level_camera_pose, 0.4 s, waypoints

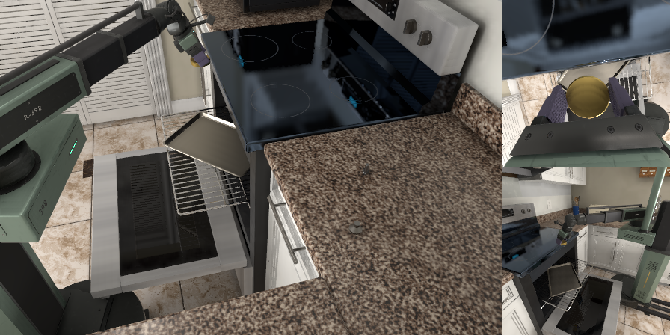R -170 655 1264, 48 87 13, 26 -1 -96, 68. Base. Camera 1054, 0 68 73, 100 0 0
R458664566548587513526499404068 B500500500

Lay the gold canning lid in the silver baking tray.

R458688566548587513526499404058
